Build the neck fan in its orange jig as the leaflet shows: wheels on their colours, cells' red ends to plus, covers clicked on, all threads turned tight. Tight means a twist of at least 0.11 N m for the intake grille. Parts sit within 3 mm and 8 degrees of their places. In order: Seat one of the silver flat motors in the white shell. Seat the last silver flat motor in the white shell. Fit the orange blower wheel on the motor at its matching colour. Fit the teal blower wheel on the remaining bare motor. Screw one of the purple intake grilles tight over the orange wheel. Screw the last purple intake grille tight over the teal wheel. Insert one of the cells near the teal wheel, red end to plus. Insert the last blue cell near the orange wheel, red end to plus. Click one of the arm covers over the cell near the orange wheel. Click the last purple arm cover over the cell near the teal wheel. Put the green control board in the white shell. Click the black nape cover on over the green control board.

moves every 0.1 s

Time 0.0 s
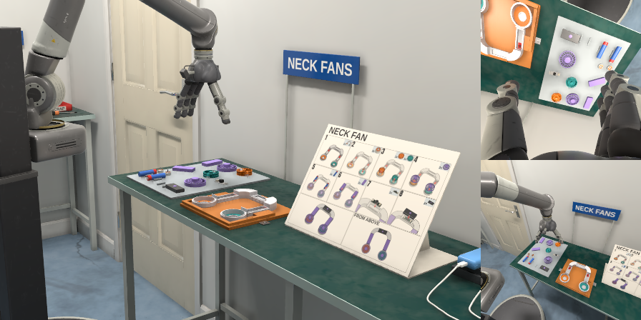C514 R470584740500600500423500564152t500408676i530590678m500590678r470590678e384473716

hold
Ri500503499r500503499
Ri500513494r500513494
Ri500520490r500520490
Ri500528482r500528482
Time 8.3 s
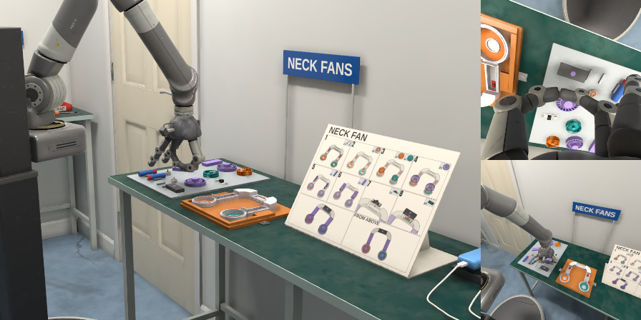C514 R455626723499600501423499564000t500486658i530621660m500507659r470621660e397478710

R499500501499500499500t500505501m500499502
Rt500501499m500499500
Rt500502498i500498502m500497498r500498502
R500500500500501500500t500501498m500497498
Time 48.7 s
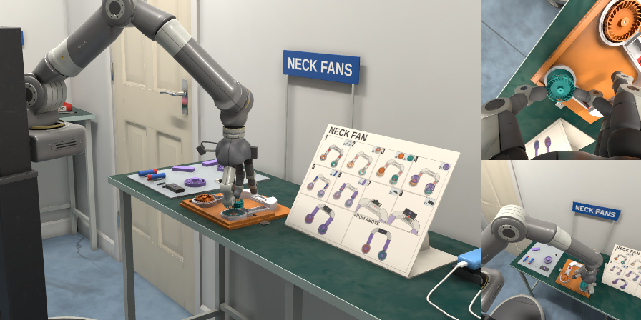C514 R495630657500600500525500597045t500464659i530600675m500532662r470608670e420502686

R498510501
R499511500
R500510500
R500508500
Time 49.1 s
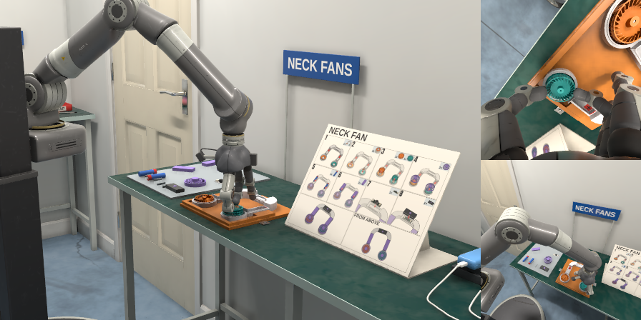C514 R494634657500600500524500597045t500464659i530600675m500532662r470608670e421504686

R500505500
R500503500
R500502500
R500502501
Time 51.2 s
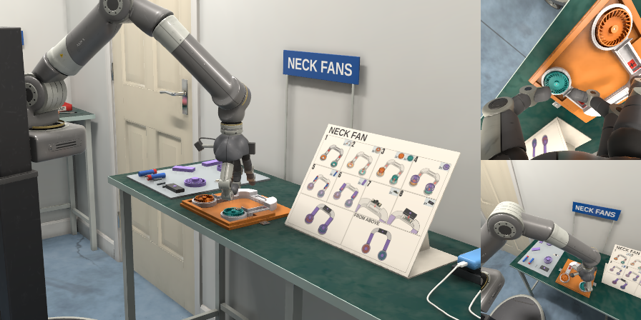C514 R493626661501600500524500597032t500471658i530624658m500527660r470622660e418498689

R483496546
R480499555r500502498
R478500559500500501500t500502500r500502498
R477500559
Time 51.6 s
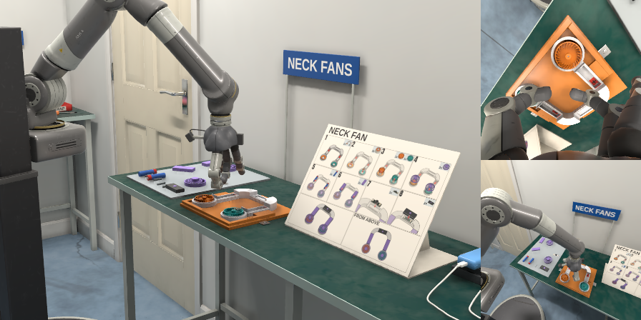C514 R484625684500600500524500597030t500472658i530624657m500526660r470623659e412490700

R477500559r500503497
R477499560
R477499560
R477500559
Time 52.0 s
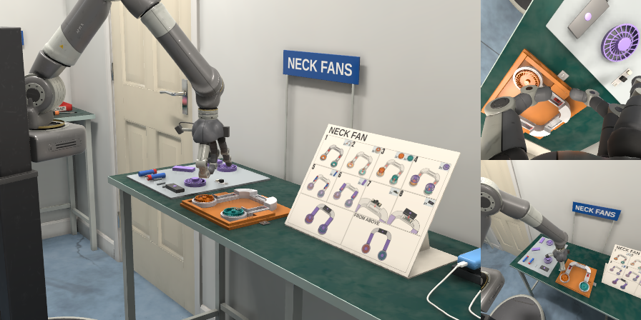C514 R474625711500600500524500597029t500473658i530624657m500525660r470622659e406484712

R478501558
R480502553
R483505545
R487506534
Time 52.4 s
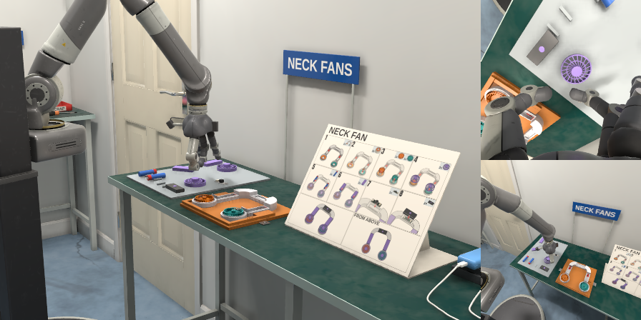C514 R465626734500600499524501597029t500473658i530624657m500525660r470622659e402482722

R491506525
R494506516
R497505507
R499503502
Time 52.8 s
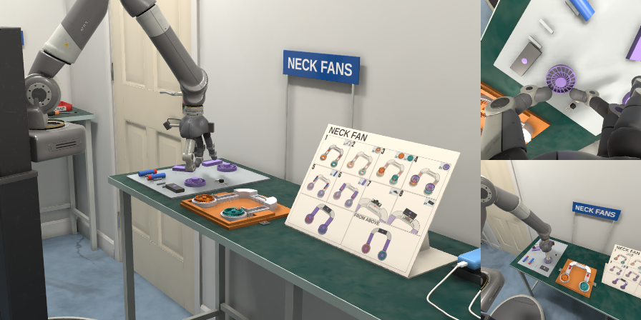C514 R462629742500600500524500597029t500473658i530624657m500525660r470622659e402483726

hold
hold
R500505500
R500511500
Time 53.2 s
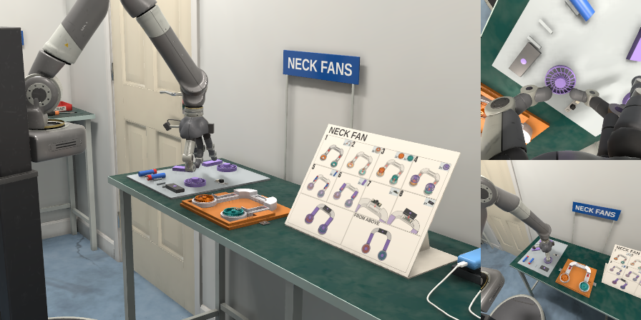C514 R462629742500600500524500597029t500473658i530624657m500525660r470622659e403483726

R500514500
R500514500
R500511500
R500508500
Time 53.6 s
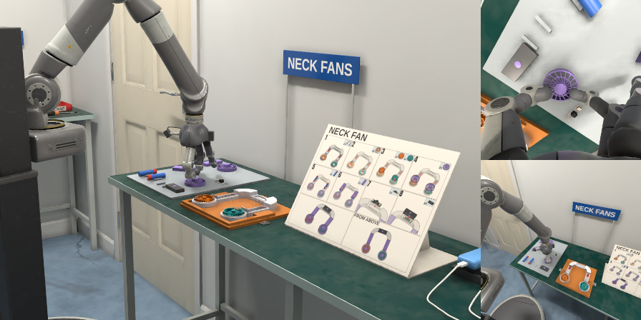C514 R462636742500600500524500597029t500473658i530624657m500525660r470622659e407486727

R500505500
R500503500
hold
hold
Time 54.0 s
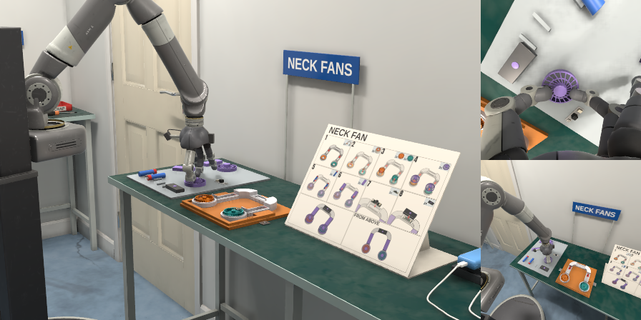C514 R462637742500600500524500597029t500473658i530624657m500525660r470622659e408487727

Rt500504500m500496500r500502498
Rm500495500
Rt500504500m500495500
Rt500504500m500495500r500503497
Rm500495500
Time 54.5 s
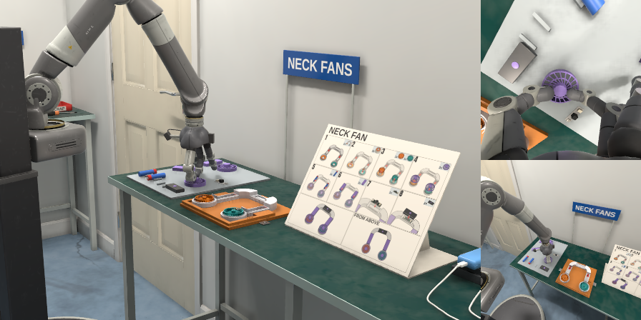C514 R462637742500600500524500597020t500477658i530624657m500520660r470621660e408487727

Rt500503500m500495500
Rt500504500m500495500
Rt500502498i500499501m500495497r500503497
Ri500497503r500502498
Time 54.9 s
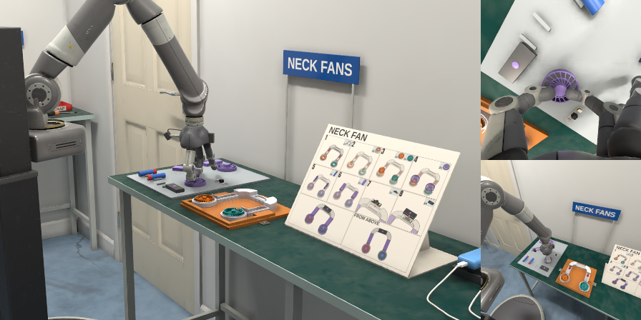C514 R462637742500600500524500597016t500478659i530624657m500517661r470621661e408487727

Rt500504497i500496504m500493496r500501499
Ri500495505m500493497r500501499
Rt500505498i500495504r500501499
Ri500498501m500492497r500501499
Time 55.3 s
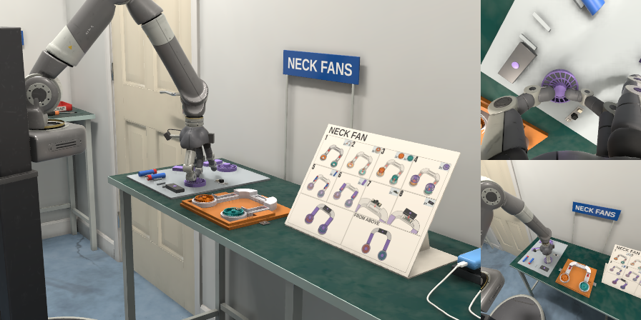C514 R462637742500600500524500597016t500478658i530617663m500517660r470618663e408487727

R500499500t500506497m500491496r500501499
R500494500i500503498m500490496r500501499
R500487500
R499479500t500508496i500503497m500489494r500501499
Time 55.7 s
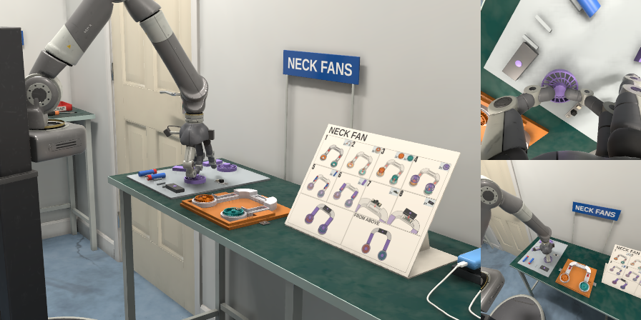C514 R462633742500600500524500597016t500478658i530616665m500517661r470615665e406485726

R500475498
R502477489t500509495i500501499m500487493
R504482479
R507490465t500510495m500486492r500503498
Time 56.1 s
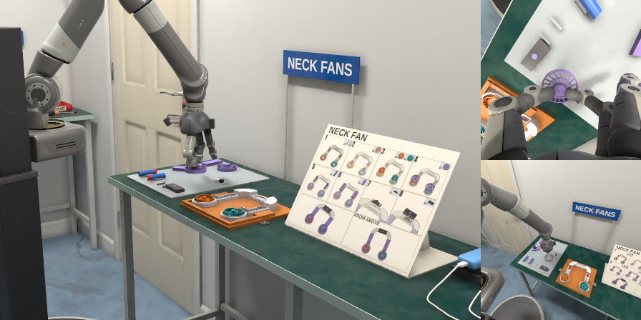C514 R463624735500600500524500597016t500478658i530613667m500517661r470614666e400481723

R509497453
R511500445t500511494i500503498m500484491r500502498
R512501442
R511501442i500502499m500483491r500499501
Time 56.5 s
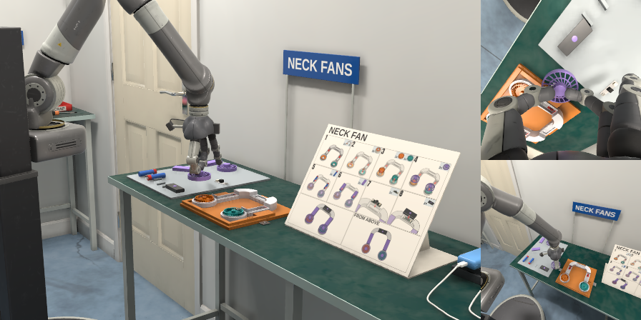C514 R468624711500600500524500597016t500478659i530615665m500517661r470615665e402481713

R510501445t500512494m500482490r500495503
R509502453
R507503462t500513493i500499500m500481489r500497502
R506504472m500480488r500495503
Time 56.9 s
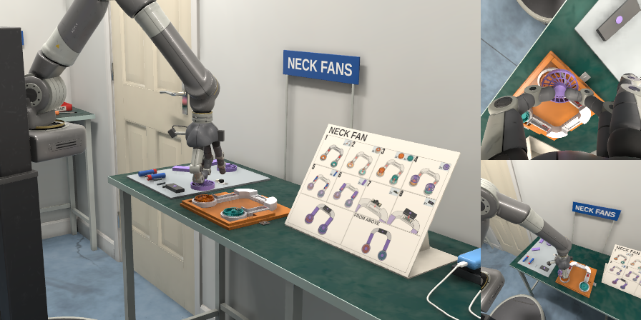C514 R471625693500600500524500597016t500478659i530613667m500517661r470611668e405484704

R504504481t500514492m500479488r500494503
R502503490
R501502496i500504497m500478487r500495503
Rt500515491i500504497m500477486
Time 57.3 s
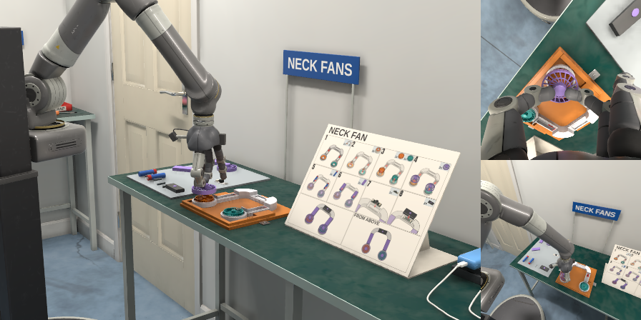C514 R473626687500600500524500597015t500478659i530608670m500517661r470604671e406485701

hold
Rt500516490i500504497m500476485r500497501
hold
R499501500t500517490i500503498m500475484r500497501
R499504501
R499507501499500500500t500518489i500503498m500473483r500498501
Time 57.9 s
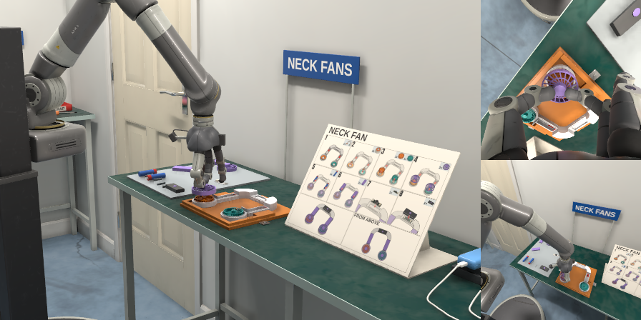C514 R472627687500600500524500597015t500478659i530607671m500517661r470600673e407486701

R500508501
R500508501499500500500t500519488i500501499m500472481r500497502
R500508500
R500507500
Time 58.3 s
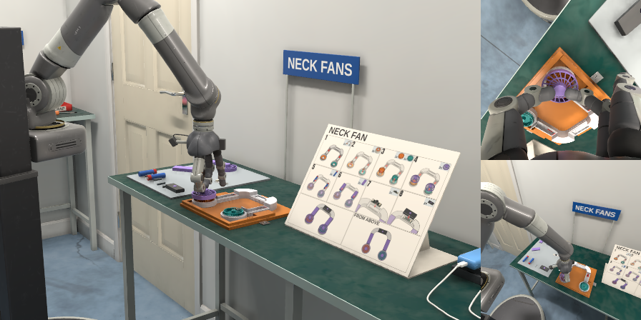C514 R472631688500600498524502597015t500478659i530606672m500517661r470598675e409487702

R500505500i500502499m500471481r500498501
R500504500
R500503500
R500502500
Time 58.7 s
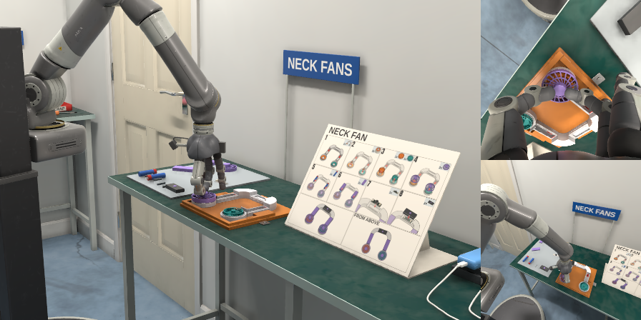C514 R472633688500600498524502597015t500478659i530607671m500517661r470596676e410488702

hold
hold
R500502500500508500500t500520487m500470479r500498501
R501502500500518500500
R501502500500531500500
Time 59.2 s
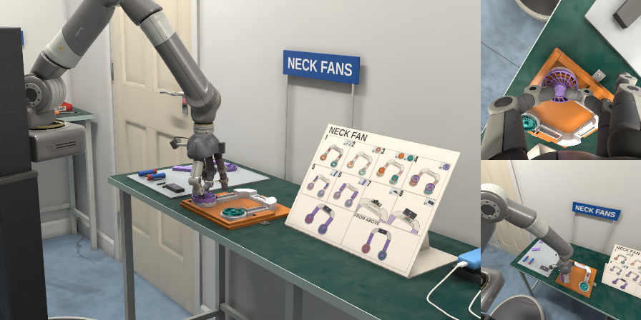C514 R472633688500600498536502593015t500478659i530608670m500517661r470595676e410488703

R501502500500541500500e506503517
R501502500501548500500
R500502500501551500500
R500503500500552500500
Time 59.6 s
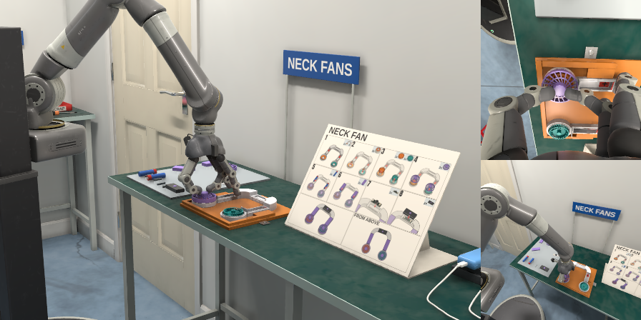C514 R473633687499600500588501548015t500478659i530608670m500517661r470594676e413489710

R500503500500552500500
R500502500500552500500
R500502500500552500500
R500502500500553500500
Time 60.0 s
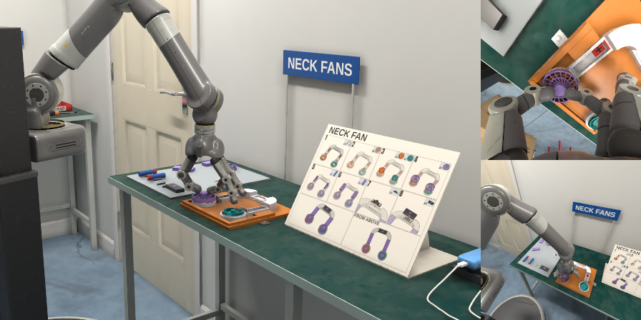C514 R473633687499600501596501471015t500478659i530608670m500517661r470594677e415491718

R499502500500552500500
R499502500500549500500
R499502500500546500500
R499502500500541500500
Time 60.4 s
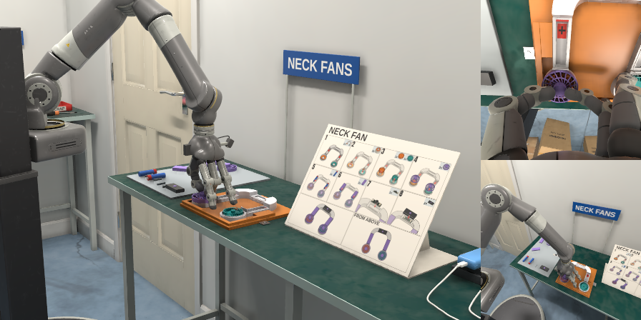C514 R473633687500600502549502413015t500478659i530608670m500517661r470594677e416494726

R500502500500534500500
R500502500500524500500
R500502501500516500500
R500502501500509500500
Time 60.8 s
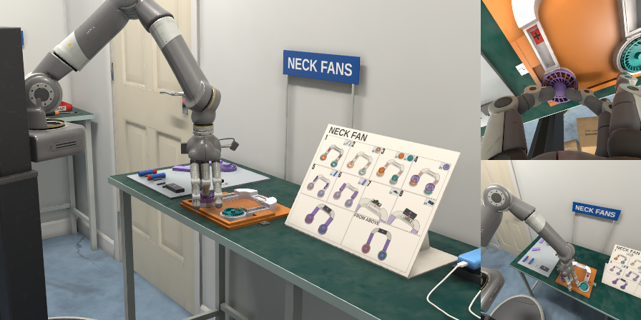C514 R473633687501600502512502401015t500478659i530608670m500517661r470594677e417495730

hold
hold
R499501500500507500500
R499501500500517500500
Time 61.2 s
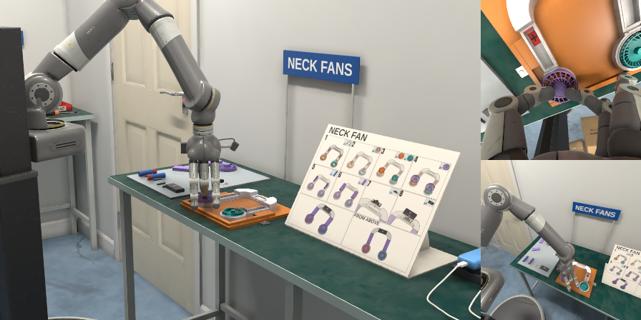C514 R473633687501600502506502400015t500478659i530608670m500517661r470594677e417496731

R499502500500529500500
R499502500500538500500
R499501501500543501500
R499501500500543501500
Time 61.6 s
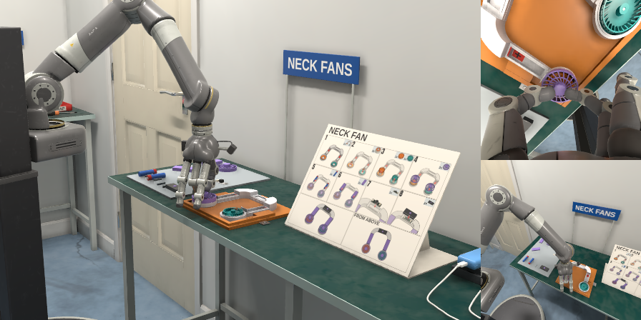C514 R472633687501600501463502407015t500478659i530608670m500517661r470594677e418499739

R500502500500538500500
R500502500500532500500
R500502500500523500500
R500502500500514500500
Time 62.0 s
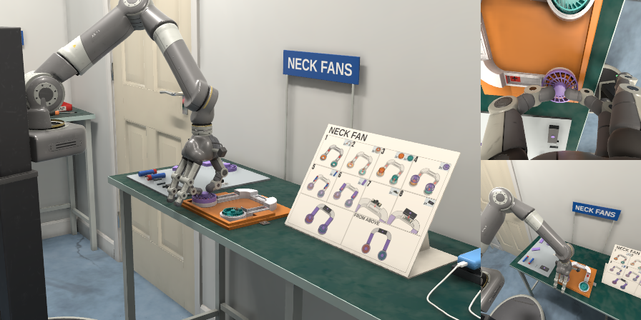C514 R472633687502600501419502441015t500478659i530608670m500517661r470594677e420503745

R499502500500507500500
hold
hold
R500500500500500500500
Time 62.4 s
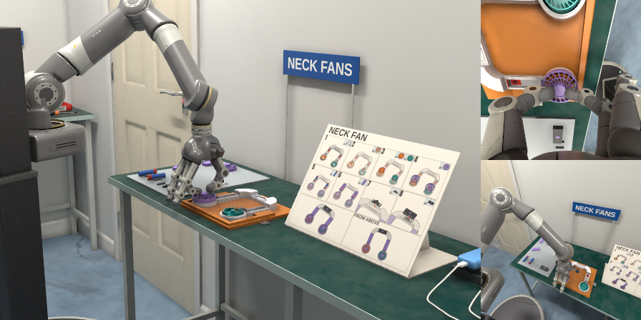C514 R472633687502600501417502445015t500478659i530608670m500517661r470594677e420504746

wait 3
Rt500513492m500481489
Rt500502499m500496499
Rt500499500m500501500
Rt500497500m500503500
Rt500496500m500505500
Rt500495500i500503498m500506500r500506497
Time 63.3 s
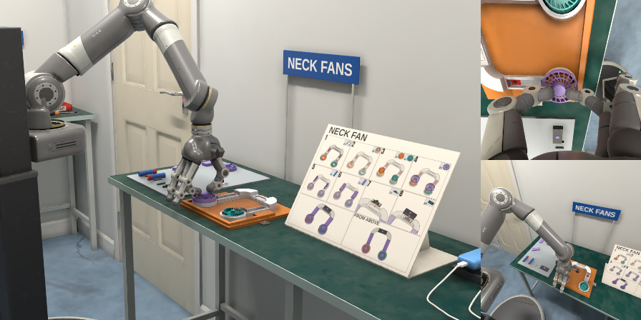C514 R472633687502600501417502445018t500477659i530608670m500518661r470594677e419504746

Rt500498499i500508494r500517491
Rt500500499i500512491r500517491
Rr500516490
Rt500501499i500507495m500500499r500514489
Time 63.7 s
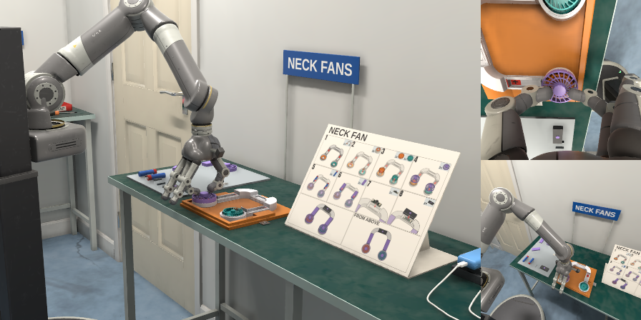C514 R472633687502600501417502445025t500474658i530615665m500523661r470610669e419504746

Ri500505495r500512490
Rt500501500i500506495r500509493
Rr500505496
hold
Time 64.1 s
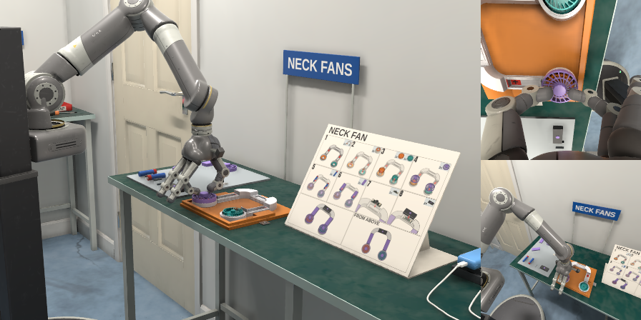C514 R472633687502600501417502445024t500475658i530624658m500522660r470624658e419504746

hold
R500495500r500501499
R500490500500501500500t500498500m500503500
R499484501
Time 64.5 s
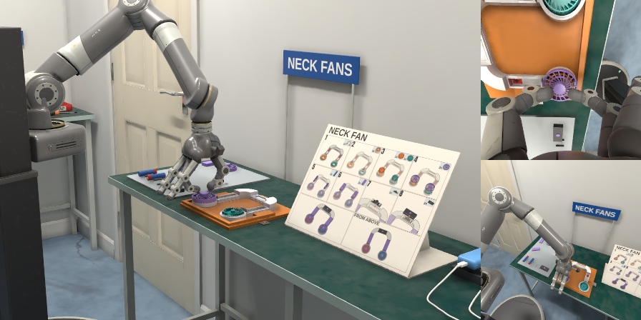C514 R472631687502600501416502445024t500475658i530625657m500522660r470624657e418503746

R500480504500499501500
R502483515500493501500
R504488527499488501500
R506494541499481501500
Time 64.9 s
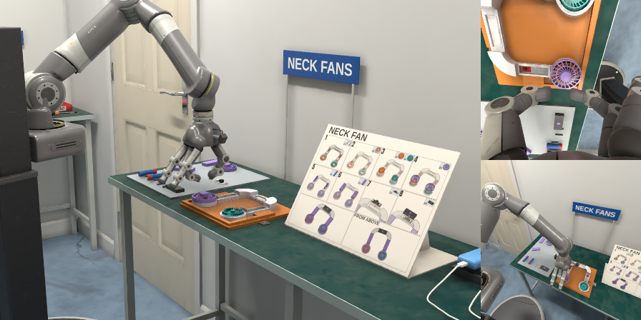C514 R473624693501600500422501438029t500473658i530625657m500525660r470624657e413499749

R508498553500475501500
R509500559500472501500
R509501562500472500500
R509500564500472500500
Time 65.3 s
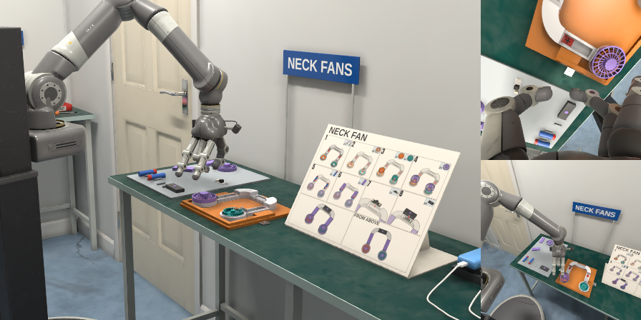C514 R477623719500600500453500412029t500473658i530625657m500525660r470624657e406496756

R509500563500471500500
R509500562501471500500
R509500562501471500500
R509500563501471500500
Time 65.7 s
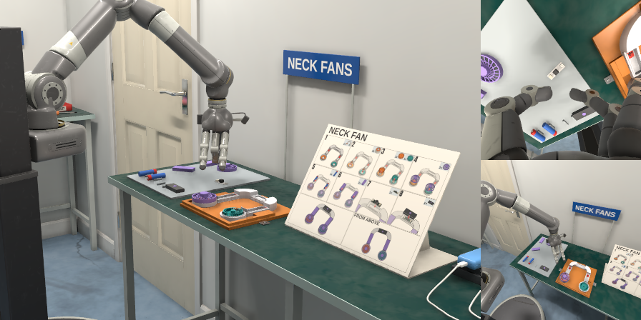C514 R481623747500600500497500400029t500473658i530625657m500525660r470624657e401497763

R508501563501472500500
R508501561501472500500
R508502557500473500500
R507505550500477500500
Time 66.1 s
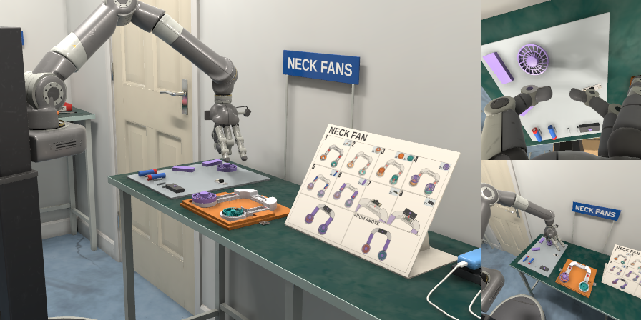C514 R485624774500600499540500408029t500473658i530625657m500525660r470624657e401502768

R506508542501481499500
R505509531501486499500
R503510520501491500500
R502508511501495500500
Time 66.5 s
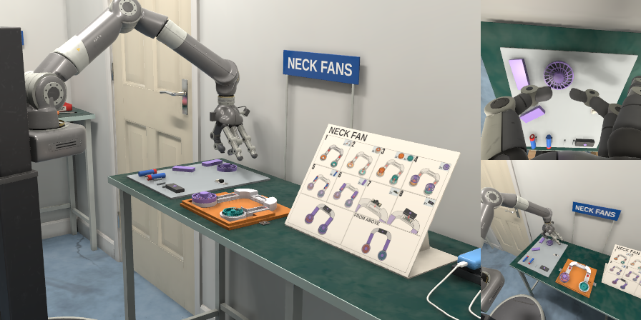C514 R487628789500600499560500420029t500473658i530625657m500525660r470624657e404508772

R501506504
hold
hold
hold
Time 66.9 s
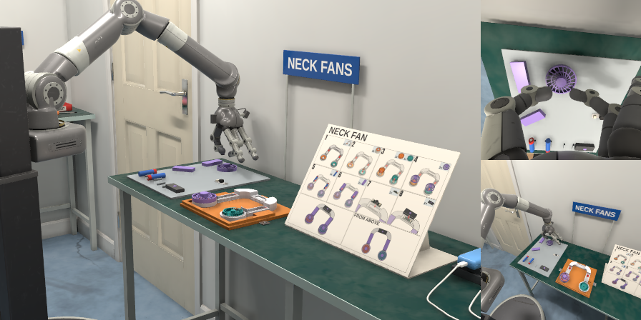C514 R487629790500600500561500421029t500473658i530625657m500525660r470624657e404509773

R501505500
R501510500
R501514499
R501514499
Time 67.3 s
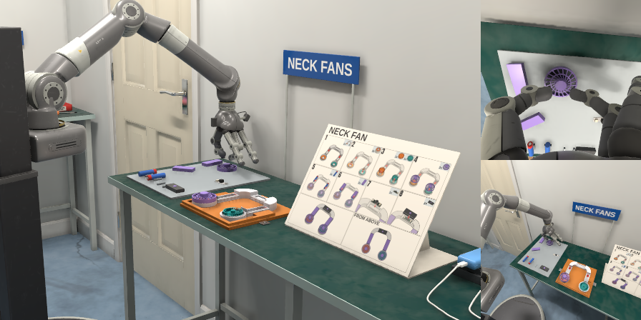C514 R487633790500600500561500421029t500473658i530625657m500525660r470624657e406511773

R500512500
R500508500
R500505499
R500503500
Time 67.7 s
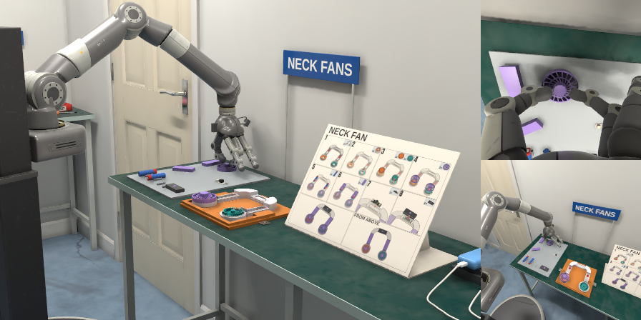C514 R487637790500600500561500421029t500473658i530625657m500525660r470624657e407513774

hold
hold
Rt500505500m500496500
Rt500506500m500495500
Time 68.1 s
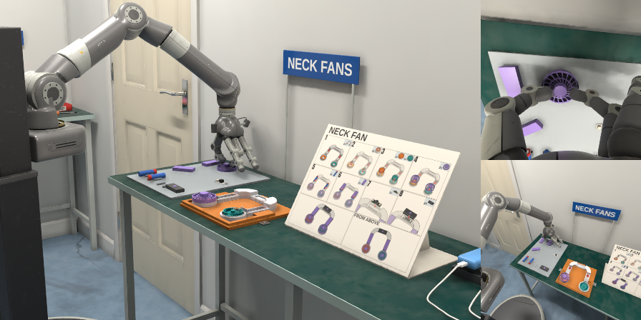C514 R487637790500600500561500421029t500473658i530625657m500525660r470624657e407513774

hold
Rt500504500m500495500
Rt500503500m500495500
Rm500495500
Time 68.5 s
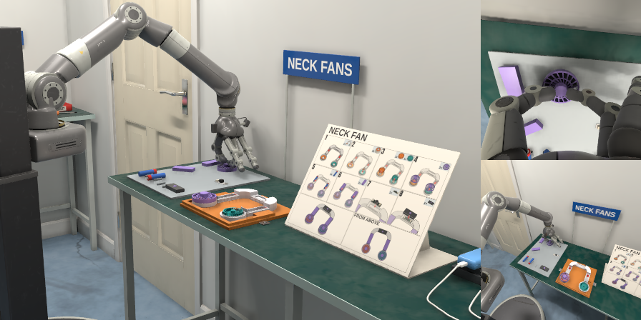C514 R487637790500600500561500421017t500479658i530625657m500519660r470624657e407513774

Rt500499499m500499500
Rt500501497i500498501m500495497r500498502
Rt500503497i500497502m500494497r500496504
Rt500504498i500496503r500494505
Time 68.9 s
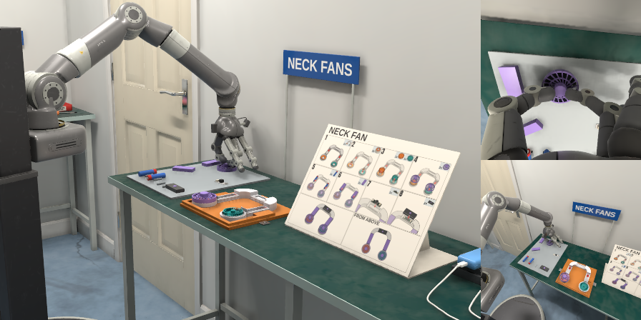C514 R487637790500600500561500421016t500478658i530622659m500518660r470623659e407513774

Ri500495504
Rt500505498m500493497r500498502
Ri500496504r500496503
R500499500t500506497i500496504m500492496
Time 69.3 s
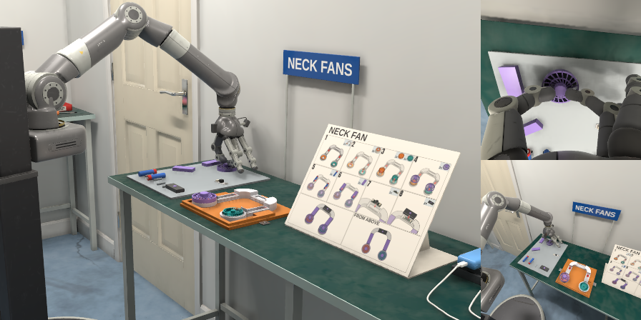C514 R487637790500600500561500421016t500478658i530618663m500518660r470618663e407513774

R500493500i500495503m500491496r500498502
R500486500t500507497i500499500m500490495r500497502
R500479499500499500500
R500474497500498500500i500498501m500488494r500499501
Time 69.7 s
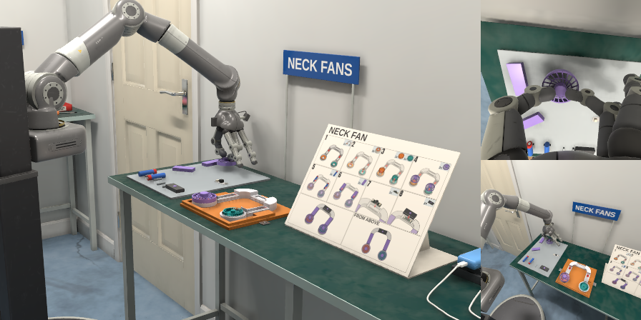C514 R487630790500600500562500421016t500479658i530616664m500518660r470613666e405510773

R501475489500494500500t500508496i500496503r500497502
R501480480500487500500
R502489466500479501500t500509495i500496503m500486493r500499500
R502497454500471501500t500510495r500499501
